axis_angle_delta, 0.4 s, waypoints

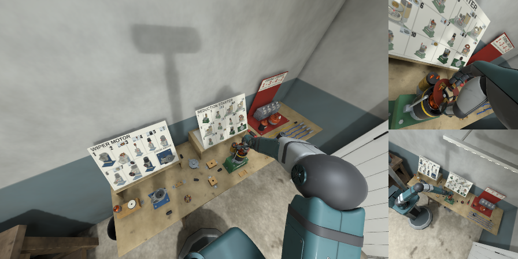R 471 486 254, 3 0 -100, 64 77 2, 51, tips 16 18 124, 25 82 124, 7 88 126. Base. Head 62 50. Camera -24 241 961, 30 57 -77, 88 -47 0

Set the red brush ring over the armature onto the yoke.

position: -0.2 -0.2 -1.9; rotation: 0.38 0.69 0.62 0.1; gripper: 3.7; thumb: 0.0 2.0 -0.5; index: 0.0 0.0 0.0; middle: 0.0 -1.6 -0.3
base: 0.0 0.0 0.0
